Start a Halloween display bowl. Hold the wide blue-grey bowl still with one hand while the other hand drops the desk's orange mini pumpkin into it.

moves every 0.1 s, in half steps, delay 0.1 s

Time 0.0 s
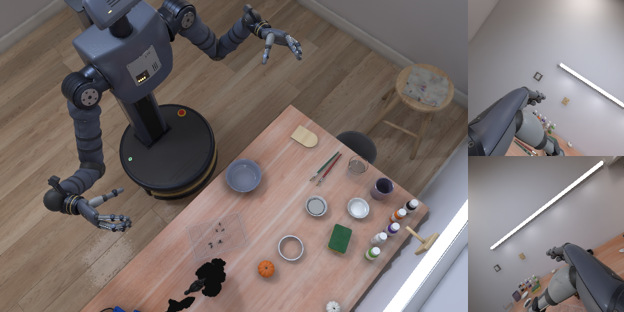C565 R405789339594514532535470411096t515488623i521606624m504606625r487607622l472604602e350853396 L529787470502512401405532502096t515512623i521394624m504394625r487393622l472396602e467858538

hold
R500504500 L500504500
R500514500e500514500 L500514500e500514500
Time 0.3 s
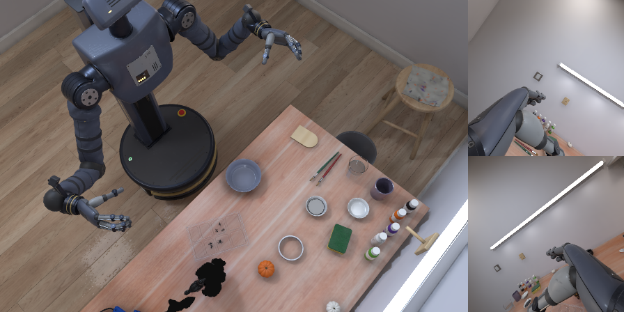C565 R405789339594514532535470411096t515488623i521606624m504606625r487607622l472604602e350853396 L529787470502512401405532502096t515512623i521394624m504394625r487393622l472396602e467858538

R500528500e499530498 L500528500e503530500
R500542500e500542500 L500542500e500542500
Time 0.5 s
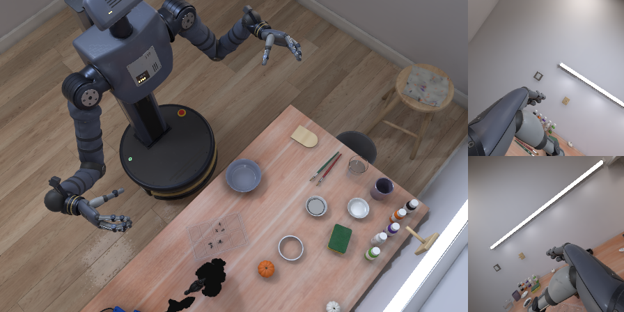C565 R405793339594514532535470411096t515488623i521606624m504606625r487607622l472604602e350856396 L529791470502512401405532502096t515512623i521394624m504394625r487393622l472396602e467861538

R500552500e501546504 L500552500e492546499
R500550500e501546504 L500552500e492546499
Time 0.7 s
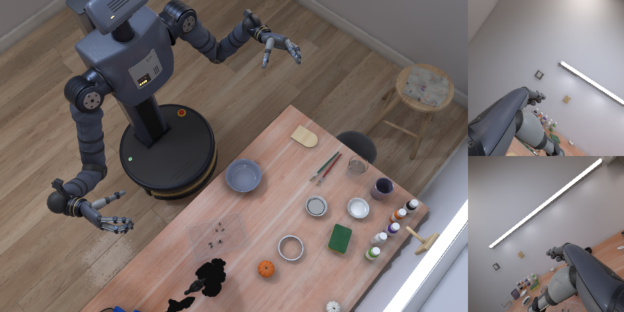C565 R405799339594514532535470411096t515488623i521606624m504606625r487607622l472604602e350861397 L529797470502512401405532502096t515512623i521394624m504394625r487393622l472396602e466866538

R500546500e500544503 L500546500e496544501
R500542500e500542500 L500542500e498542501
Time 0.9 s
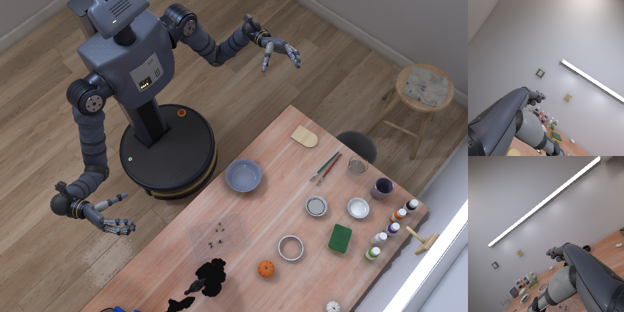C565 R405803339594514532535470411096t515488623i521606624m504606625r487607622l472604602e350866397 L529801470502512401405532502096t515512623i521394624m504394625r487393622l472396602e465870538

R500542500e500542500 L500542500e500542500
R500540500e500542500 L500540500e503542500
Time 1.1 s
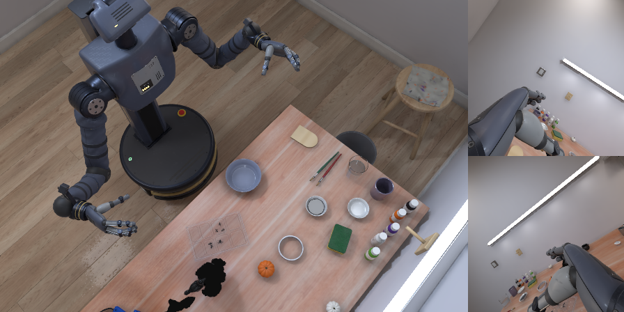C565 R405809339594514532535470411096t515488623i521606624m504606625r487607622l472604602e350870397 L529806470502512401405532502096t515512623i521394624m504394625r487393622l472396602e465875538

R500542500e500542500 L500542500e500542500
R500542500e500542500 L500542500e500542500
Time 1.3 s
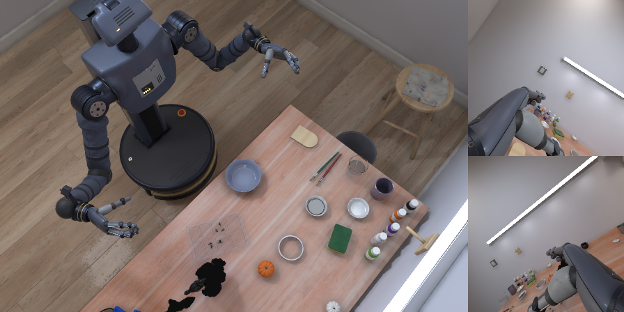C565 R405812339594513532535470411096t515488623i521606624m504606625r487607622l472604602e350875397 L529810470502512401405532502096t515512623i521394624m504394625r487393622l472396602e465879538

R500540500e500542500 L500540500e500542500
R500538500e499540498 L500538500e503540500
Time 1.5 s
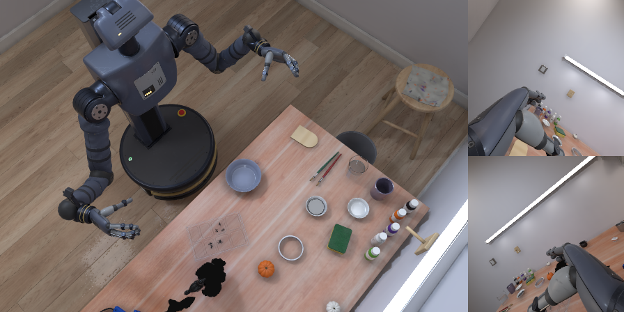C565 R405817339594513532535470411096t515488623i521606624m504606625r487607622l472604602e350879397 L529815470502512401405532502096t515512623i521394624m504394625r487393622l472396602e465884538

R500534500e499538496 L500534500e508538501
R500524500e499532490 L500524500e513532499
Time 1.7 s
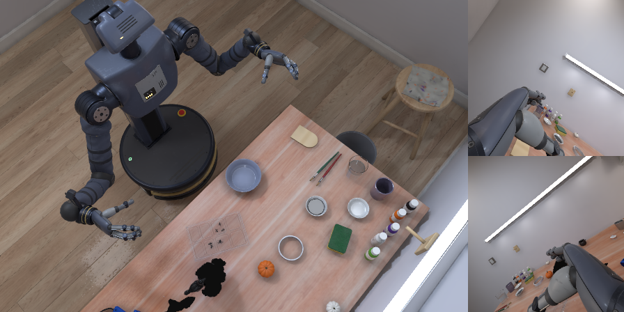C565 R405820339594513532535470411096t515488623i521606624m504606625r487607622l472604602e350883397 L529818470502512401405532502096t515512623i521394624m504394625r487393622l472396602e466888538

hold
hold
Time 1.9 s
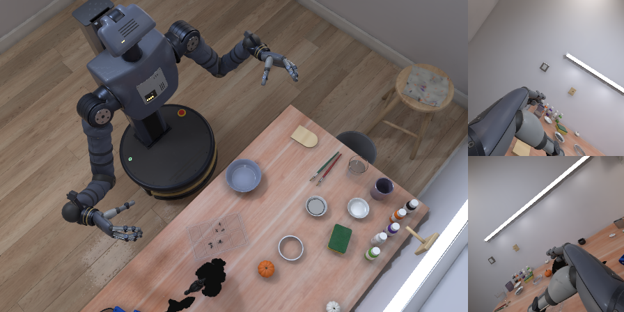C565 R405821339594514532535470411096t515488623i521606624m504606625r487607622l472604602e350885396 L530819469502512401405532502096t515512623i521394624m504394625r487393622l472396602e467890538

hold
hold
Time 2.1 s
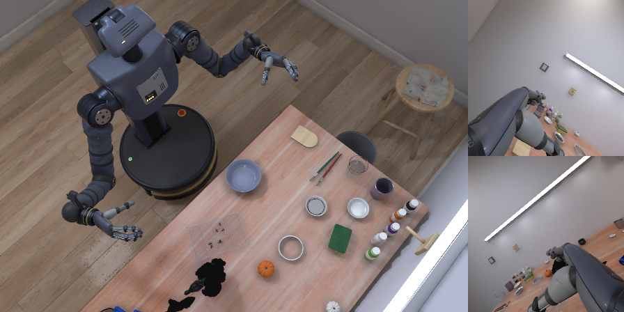C565 R405821339594514532535470411096t515488623i521606624m504606625r487607622l472604602e350885396 L529819470502512401405532502096t515512623i521394624m504394625r487393622l472396602e467890538

hold
R531498499498508504500t500505501i500496501m500495500r500495500l500497502 L492506488504504489500t500495501i500504501m500505500r500505500l500503502
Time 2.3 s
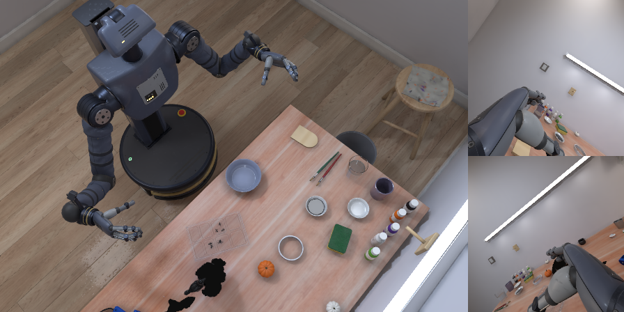C565 R405821339594514532535470411096t515488623i521606624m504606625r487607622l472604602e350885396 L529819470502512401405532502096t515512623i521394624m504394625r487393622l472396602e467890538

R564496497497516508500t500512501i500488501m500488500r500488500l500491505 L482512473510510478500t500489501i500512501m500512500r500512500l500509505
R600494495495520512500t500508501i500493501m500488500 L476520457513514470500t500489501i500512501m500512500r500512500
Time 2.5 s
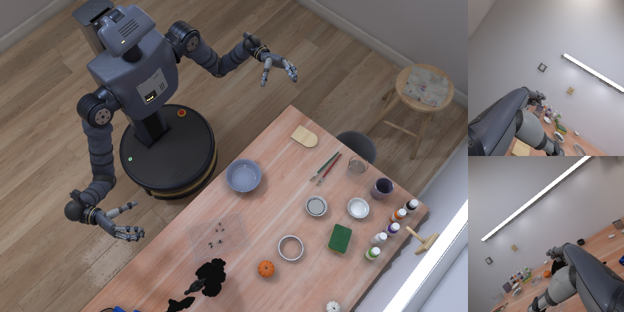C565 R411821338595517527531470410093t515493624i521600626m504601625r488601622l472601604e352885396 L527820467500516401408539506093t515507624i521400626m504399625r488398622l472399604e466890539

R622494494496522514500t500506500i500495500m500495500r500495500l500497502e554494482 L469526447515516466500t500487500i500512500m500512500r500512500l501509504
R634492492496524514500t500503500i500499500r500498500l501498501e574490478 L465530443515518466500t500488500i500511500m500512500r500512500l501510503
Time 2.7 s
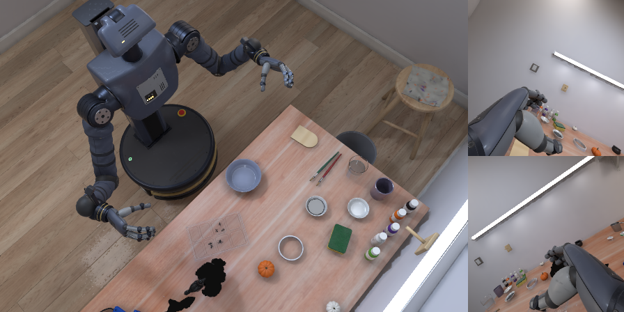C565 R424821337596522519526470408083t515498624i521597626m504595625r487595622l472596606e357885393 L524823461496521402415550514078t515500624i521408626m504407625r488406622l472405607e466890540

R635492490496524514500t500512501i500493501m500498500e586484480 L465528443514520464500t500488500i500511500m500512500r500512500l501509502
R635492490495524515500t500504500i500499500m500498500e597478484 L467528444511520464500t500487500i500511500m500512500r500512500l500513501
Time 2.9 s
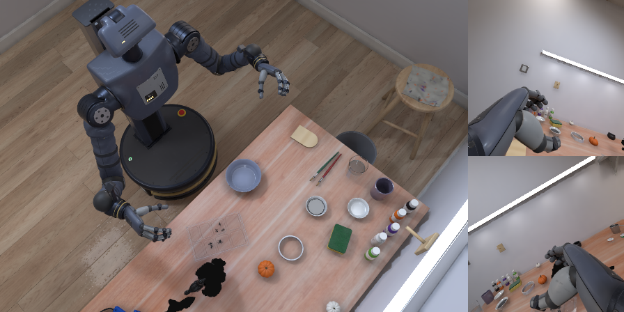C565 R438820336596527511519470407078t515501625i521594626m504595625r488595622l472595607e365883391 L520826455492527404423560523062t515492624i521415626m504415625r488414622l473412609e466889542

R637494489498526515500t500510501i500496501m500496500 L467530444512522465500t500488500i500511500m500511500r500511500l500512500
R637500486499526514500t500495499i500502499m500499500e600470492 L468530443512522465500t500490499i500505499m500502499r500505500l500506500
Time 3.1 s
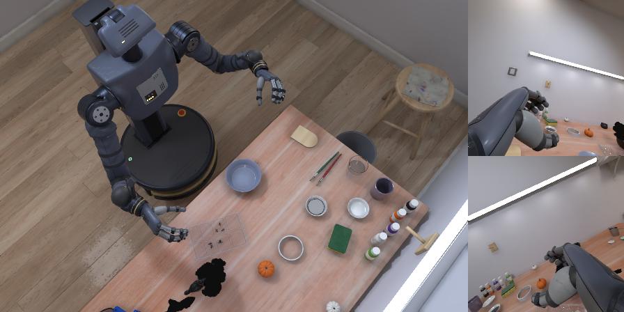C565 R453820334594533502513470405072t515505625i521593626m504593625r488595622l473595607e377880390 L516830449489532406434568531048t515484624i521422626m504422625r488421622l473420609e468888543

R637506483499524514500m500501500e577462485 L468532443511522464500t500501500i500503500m500502500r500502500l500502500
R635516477499524517500i500502499m500501500e562454477 L468532443509524465500t500498500i500503500m500502500r500502500l500501500e525492489
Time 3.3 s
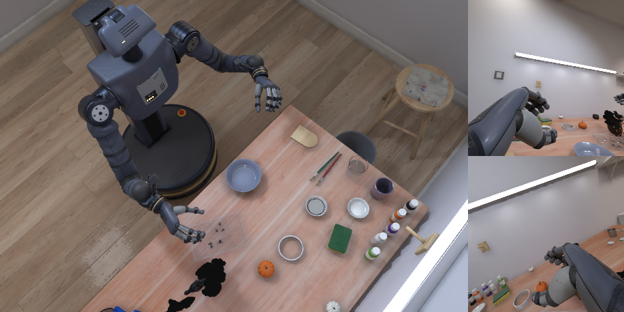C565 R467821332592538494506470405074t515503625i521593626m504593625r488595622l473595607e385876388 L513833443486538409446575539042t515480624i521424625m504422625r488423622l473422609e471887543

R631524473500524516500e554446468 L470534444509526465500t501484496i500511498m500507499e527492482
R624538465500526516500e550442469 L471536446509526465500t500498500i500501500m500503500e529492475
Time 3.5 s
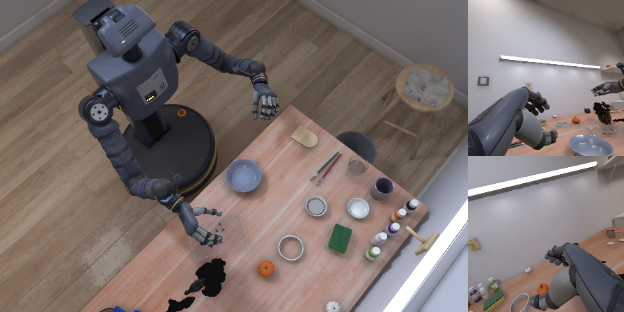C565 R481823329589543486500470405078t515501624i521594625m504594625r488595622l473595607e391871385 L509837437482543411460579546037t515478624i521428625m504425625r488425622l473423609e474886541

R616552456502526514500e547438469 L472538444509526465500t500492499i500504500m500503500
R600570447503524516500e543438473 L474542446508528466500t499508502i500495501m500499501
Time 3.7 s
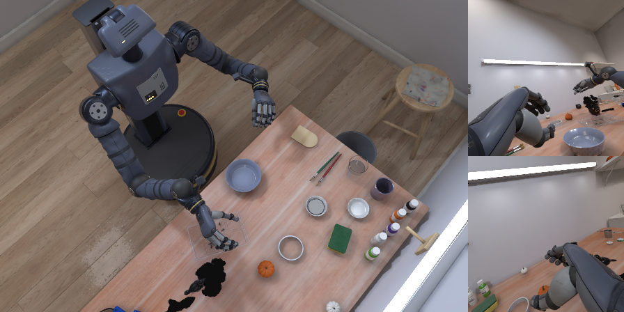C565 R494828324585548478492470405078t515501624i521594625m504594625r488595622l473595607e396864382 L506842431480548415475582552032t515475623i521429625m504427625r488425622l473423609e477885538

R576584438505522514500e537442478 L476544449508530466500
R548588436502516509500e523464490 L482542455506528468500
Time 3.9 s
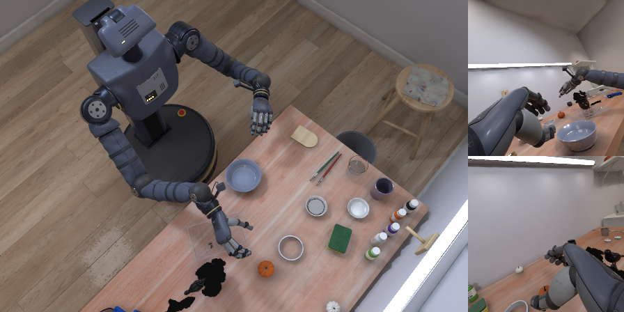C565 R504839316579554471485471405078t515501624i521594625m504594625r488595622l473595607e400858379 L503848425476555420496582557037t515478624i521427625m504427625r488425622l473423609e480885534

R524584442501508504500e514486501 L487538464505526469500t500503500
R509570455501504502500e508498503 L490530474504524475500
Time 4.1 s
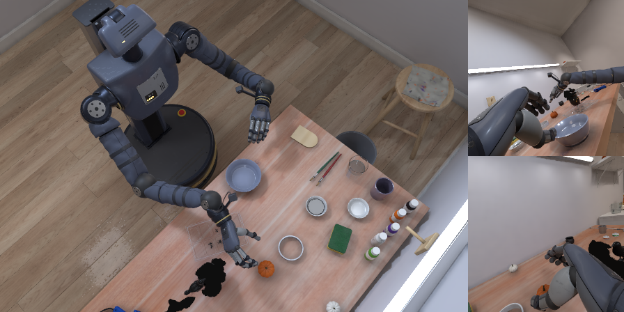C565 R505846311578554470484471406078t515501624i521594625m504594625r488595622l473595607e402856379 L502851422475558422506581558038t515479624i521426625m504427625r488425622l473423609e482884530

R503550470 L494520481503520479500
R501526486 L498512491502512487500
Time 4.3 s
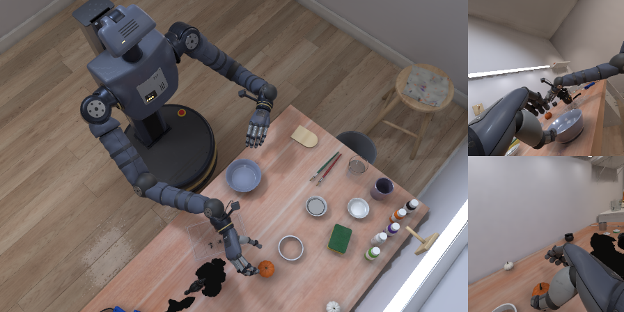C565 R506851308578554470483471406078t515501624i521594625m504594625r488595622l473595607e402856380 L501854420474560425517580558039t515480624i521426625m504427625r488425622l473423609e484883527

R499510496
hold
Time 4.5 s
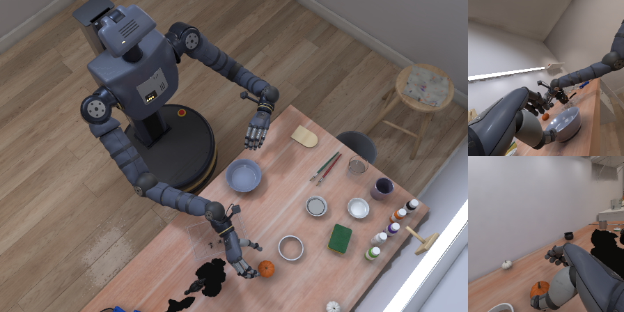C565 R506853308578554470483471406078t515501624i521594625m504594625r488595622l473595607e402856380 L501854419474561425520579558039t515480624i521426625m504427625r488425622l473423609e485882526

L500498500500500500500
R502504499 L500502497t500496500i500504500m500504500r500504500l500504500
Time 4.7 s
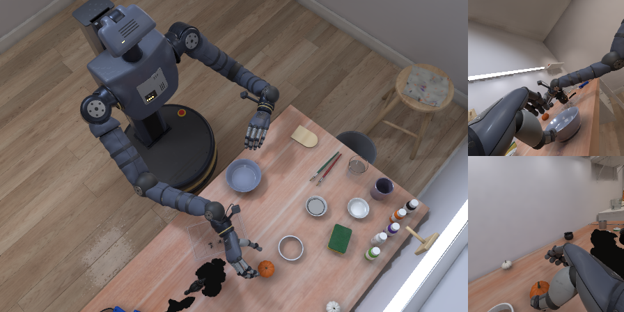C565 R506853307578554470483471406078t515501624i521594625m504594625r488595622l473595607e402856380 L501854419474561425520579558039t515480624i521426625m504427625r488425622l473423609e485882526

R509518495 L497516487t500495500m500505500r500505500l500505500
R518534490 L493530477i500504500m500505500r500505500l500505500
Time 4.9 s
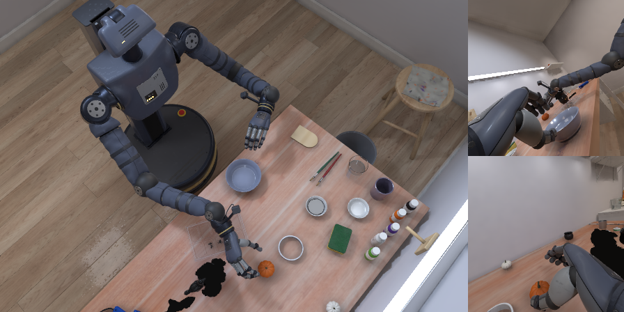C565 R507855307578554470483471406078t515501624i521594625m504594625r488595622l473595607e403856380 L501856418474561425520579558032t515476624i521430625m504430625r488429622l473427609e485883525

R525546489 L491540468t500496500i500504500m500504500r500504500l500504500
R525550489t500506500i500495500m500496500r500496500l500496501 L491544465t500499500i500501500m500501500
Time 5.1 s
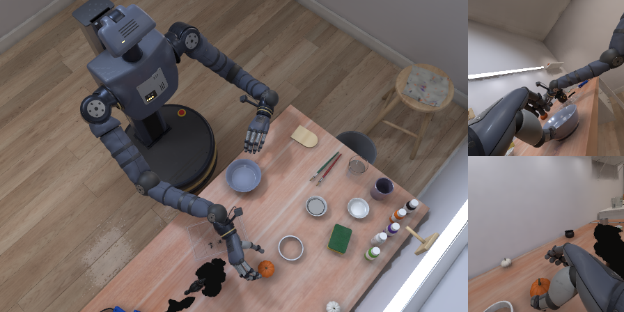C565 R510860305578554470483471406078t515501624i521594625m504594625r488595622l473595607e406855381 L500861414474561425520579558028t515475624i521432625m504432625r488432622l473429609e483884523

R520546493t500507500m500495500r500495500l500496502 L491542468t501494499i500503499m500502499
R516540494t500507500i500495500m500495500r500495500 L492534475t500496500i500505500m500505500r500505500l500505500
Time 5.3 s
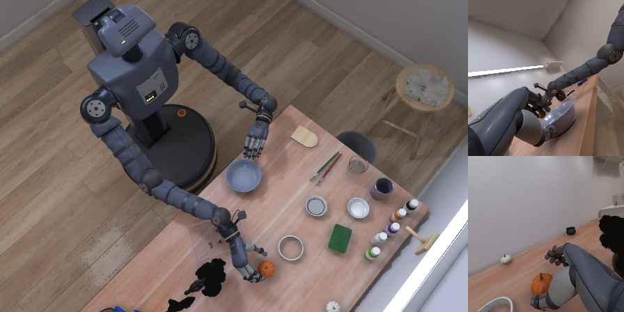C565 R512865305578554470483471406069t515506624i521589625m504590625r488591622l473592608e408854383 L499865411474561426520579558025t515472624i521433625m504433625r488432622l473430609e481885521

R514530495t500506500i500495500m500495500r500495500l500492501 L494526481502500499500i500504500r500505500
R510520496t500506500i500494500m500495500r500495500l500493501 L495518486t500498501r500505500l500505500
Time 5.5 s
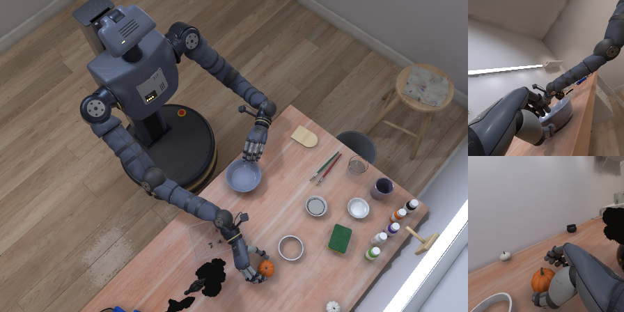C565 R513868304578554470483471406065t515508624i521588625m504588625r488589622l473589609e411852384 L498867409474562426520579558020t515471624i521436625m504436625r488436622l473433609e480886520

R504510499t500505500i500495500m500495500r500495500l500494500 L498510491t500497500i500504500m500505500r500505500l500505500
Rt500504500i500495500m500495500r500495500l500495500 Lt500496500m500505500r500505500l500505500
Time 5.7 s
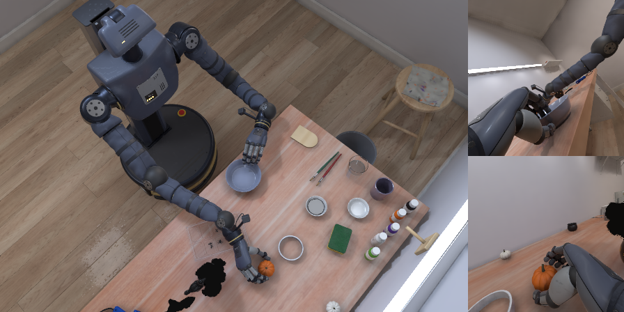C565 R514869304578554470483471406058t515511624i521584625m504585625r488586622l473584609e412851384 L498869408474562426521579558018t515470624i521437625m504438625r488438622l472436609e480886519

Rt500504500i500495500m500495500r500495500l500495500 Lt500495500i500504500m500505500r500505500l500505500
Rt500504500i500495500m500495500r500495500l500495500 Li500504500m500505500r500505500l500505500
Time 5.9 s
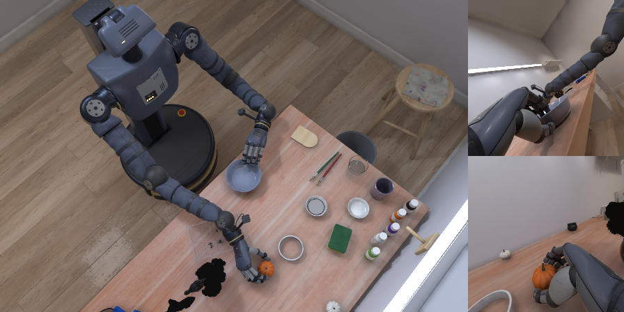C565 R513869304578554469483471406053t515513624i521581625m504582625r488583622l473581609e412851384 L498869408474562426521579558012t515467624i521439625m504442626r488441622l472439609e480886519

Rt500504500i500495500m500495500r500495500l500495500 Lt500496500i500504500m500505500r500501500l500505500
Rt500499500i500495500m500500499r500495500l500495500 Lt500495500i500504500m500505500l500505500
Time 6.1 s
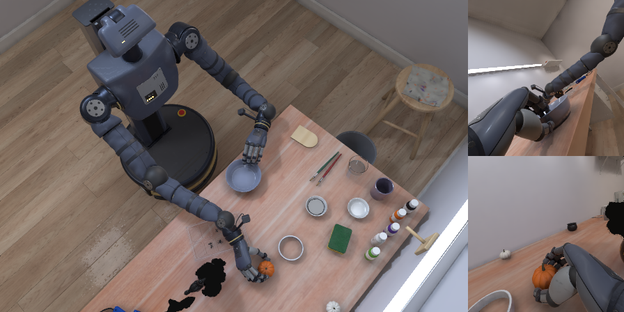C565 R513869304578554469483471406051t515514624i521579625m504581626r488580622l473578609e412851384 L498869408474562426521579558007t515465625i521442625m504445626r487442623l472442609e480886519

Rt500501500i500499500m500499500r500495500l500498500 Lt499500500i500505500m500505500l500505500
Rt500507500i500499500m500498500r500496500 Lt500501500i500505500m500501500
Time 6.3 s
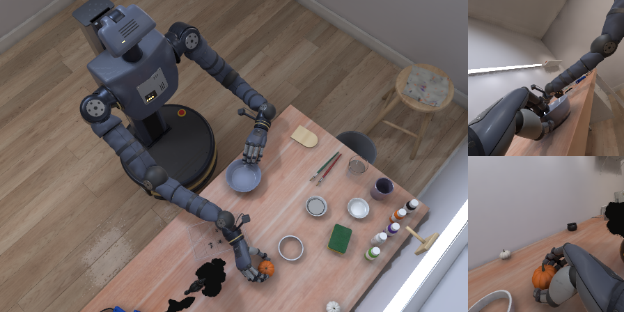C565 R513869304578554469483471406051t515513624i521578625m504581625r488576622l473575609e412851384 L498868408474562426521579558005t515465625i521444626m504447626r487441622l472446609e480886519

Rt500513499i500497500m500496500 Lt500495498i500501499m500502498r500502499l500503500
Rt501515498i500495499m500496499 Lt501489497i500503498m500502498
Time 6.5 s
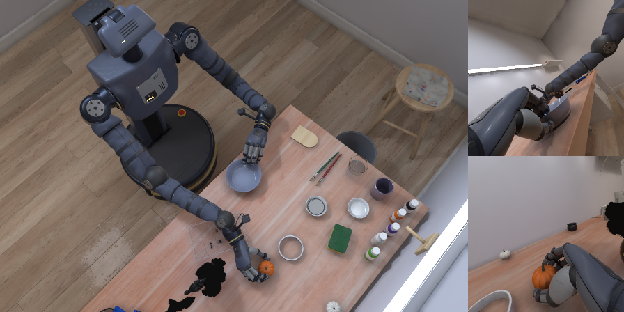C565 R513869304578554469483471406050t516515624i521578625m504581626r488575622l473576609e412852384 L498868408474562426521579558005t515465625i521444626m504447626r487441622l472447609e480886519

Rt500513498i500494499m500495499r500498500 Lt501484495i499505497m500504498r500503499
Rt500513498i499492499m500493499l500499500
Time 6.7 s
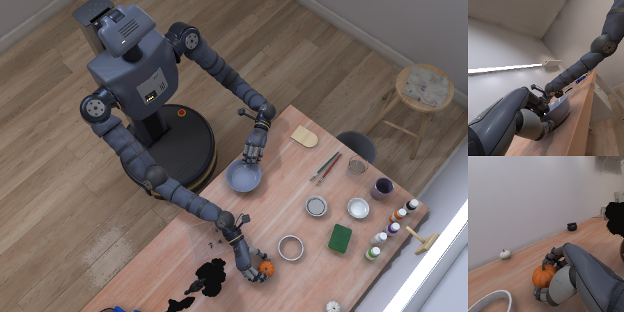C565 R513869304578554469483471406048t516516624i521577625m504581626r487575622l473576609e412852384 L498869408474562426521578558003t515463624i521444625m504447625r487441622l472448609e480886519

Rr500497499 Lt501487496i499506498
Li500506498
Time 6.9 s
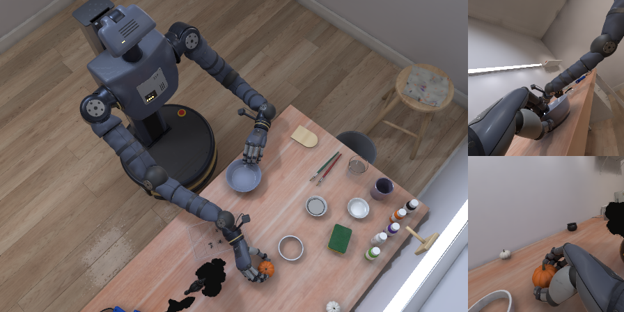C565 R513869304578554469483471406048t516516624i521577625m504581626r487575622l473575609e412852384 L498869408474562426521578558003t515463624i520444625m504447626r487441622l472448609e480886519

R500498500
R500480500
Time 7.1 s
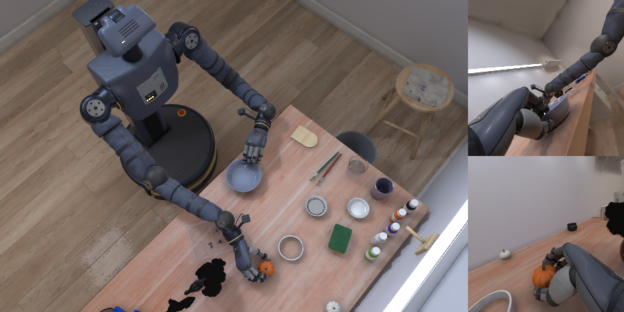C565 R513869304578555469483471406048t516516624i521577625m503580626r487574621l473575609e412852384 L498869408474562426521578558003t515463624i521444625m504447626r487441622l472448609e480886519

R500458503500498500500
R496434514498492501500
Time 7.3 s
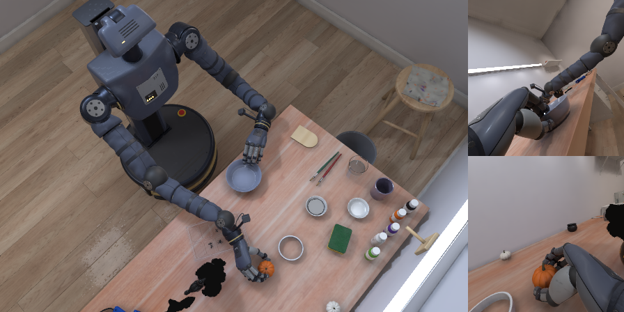C565 R513863305578555470484471406048t516516624i521576625m503580626r487574621l473575609e411851384 L498869408474562426521578559003t515463624i521444625m504447626r487441622l472448609e480886519

R491428532497486503500t498513498i500494499r501499500e463514476
R483436560496478501500e445532477
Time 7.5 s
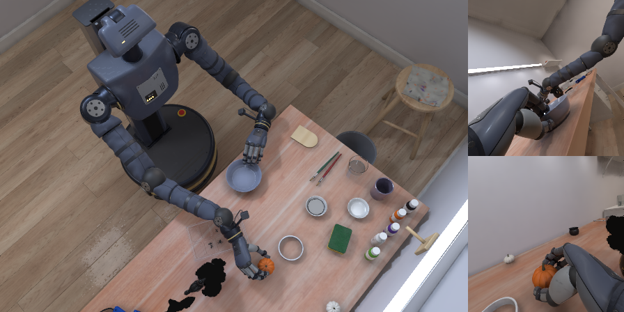C565 R512855309580555474490470405048t516516624i521576625m503580626r487574621l473575609e408853381 L498869408474562426521578558003t515463624i521444625m504447626r487441622l472448609e480886519

R479456585496472501500e436542482
R476476603496470501500e433546487
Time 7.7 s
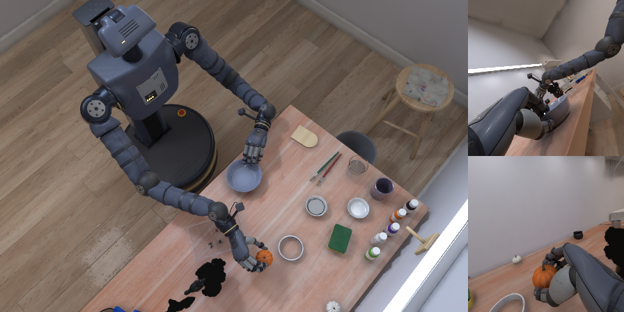C565 R510851319582555482500468405048t515515624i521576625m503580626r488575621l473575609e401857379 L498869408474562426521578558003t515463624i521444625m504447626r487442622l472448609e480886519

R476492609494468502500
R476500609494468502500
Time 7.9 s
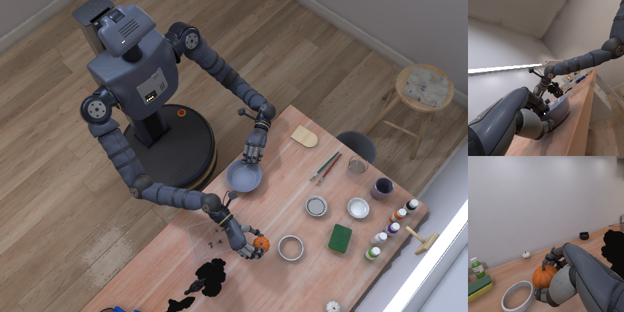C565 R507851331583555490511466407048t515515624i521576625m503580626r488575621l473575609e394862379 L498869408474562426521578558003t515463624i521444625m504447626r487442622l472448609e480886519

R475500607496468501500
R475500607496468501500
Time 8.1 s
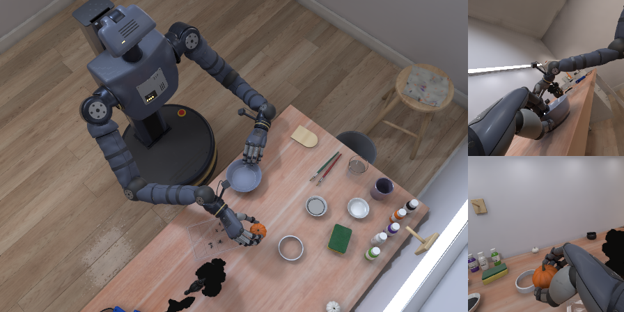C565 R505850343583556498522464409048t515515624i521576625m503580626r488575621l473575609e388866379 L498869408474562426521578558003t515463624i521444625m504447626r487442622l472448609e480886519

R476502609496468501500e449516494
R476502609496470501500e454510493
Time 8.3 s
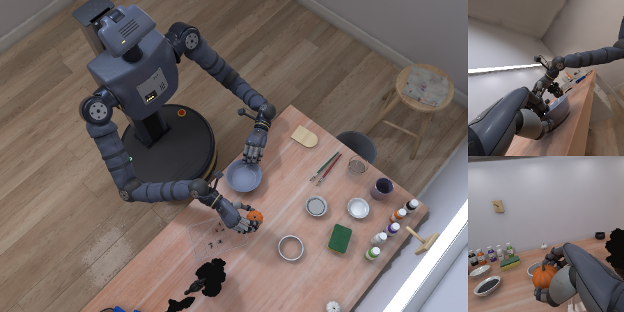C565 R503851352583556504529463412048t515515624i521576625m503580626r488575621l473575609e383868378 L498869408474562426521578558003t515463624i521444625m504447626r487442622l472448609e480886519

R476500606494470500500
R476500606494468500500
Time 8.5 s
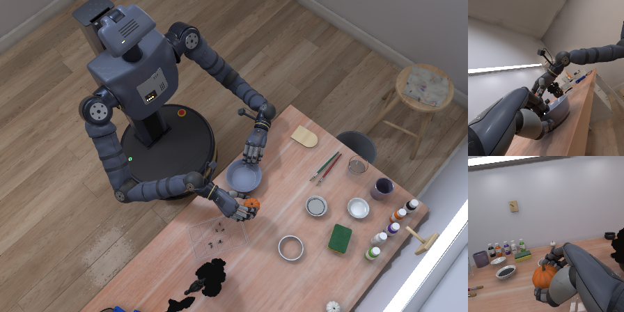C565 R500851363582556511538461416048t515515624i521576625m503580626r488575621l473575609e378869378 L498869408474562426521578558003t515463624i521444625m504447626r487442622l472448609e480886519

R478504608494468500500
R478512608494468500500
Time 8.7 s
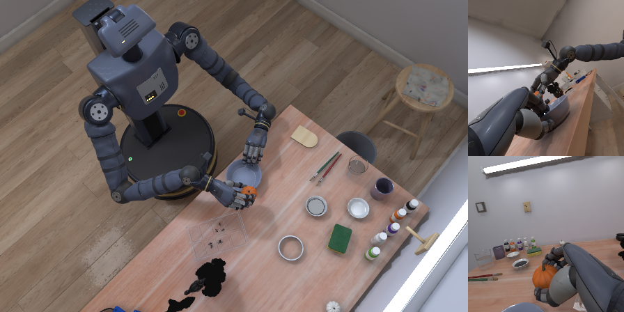C565 R497851378579557521550459424048t515515624i521576625m503580626r488575621l473575609e375870378 L498869408474562426521578558003t515463624i521444625m504447626r487442622l472448609e480886519

R478522599494470500500
R484538575497472500500e468502497
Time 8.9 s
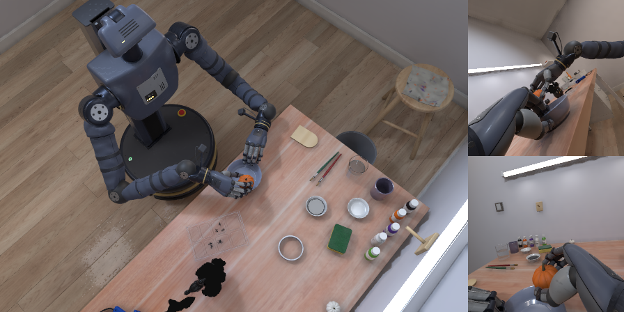C565 R495853386578557527556458429048t515515624i521576625m503580626r488575621l473575609e372871379 L498869408474562426521578558003t515463624i521444625m504447626r487442622l472448609e480886519

R490550549497474500500e468496491 Lt500488496m501505498
R496550522497476500500e473488484
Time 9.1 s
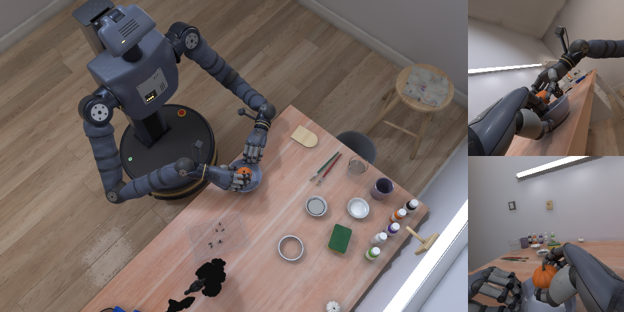C565 R494860393574558535564457436048t515515624i521576625m503580626r488575621l473575609e369871378 L498869408474562426521578558002t515463624i521444625m504447626r487442622l472448609e480886519

R500538506496480498500e482480479
R500518497499488498500e488484484
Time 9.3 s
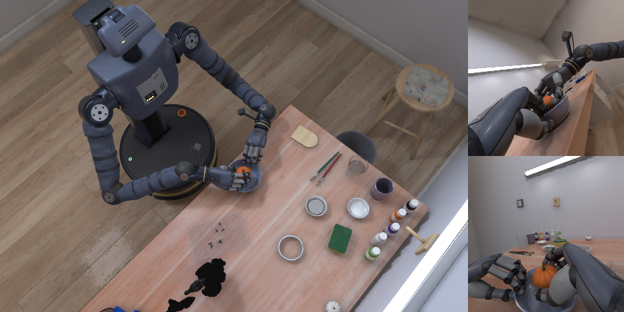C565 R494863393572558539568455441048t515515624i521576625m503580626r488575621l473575609e367869376 L498869408474562426521578559002t515463624i521444625m505447626r487442622l472448609e480886519

Re495492494
Rt500513498i499495499m501493498
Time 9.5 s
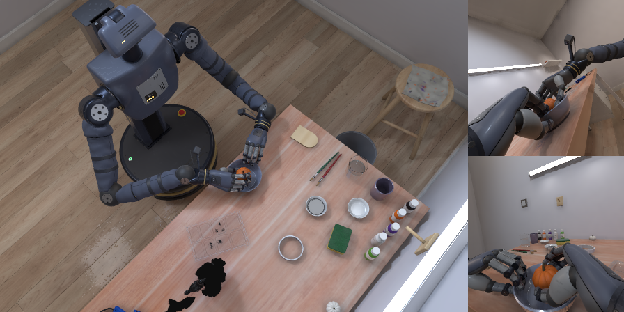C565 R494863393572557540568456442048t515515624i521576625m503580626r488575621l473575609e366868375 L498869408474562426521578559002t515463624i521444625m505447626r487442622l472448609e480886519

hold
Rt500510499i499496500m501495499
